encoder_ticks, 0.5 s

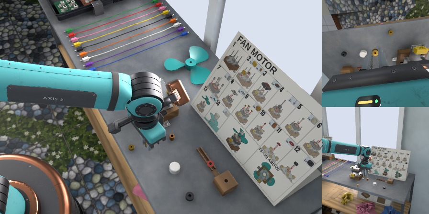R joints 6 -3 111 0 72 -28, 612 -59 107, 1 0 -100, -38 92 -1, 16. Camera 542 -517 926, 13 57 -81, 97 -23 0
2116,2014,3307,2046,2864,1726,16

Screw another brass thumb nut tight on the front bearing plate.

2065,2016,3242,2046,2930,1247,0
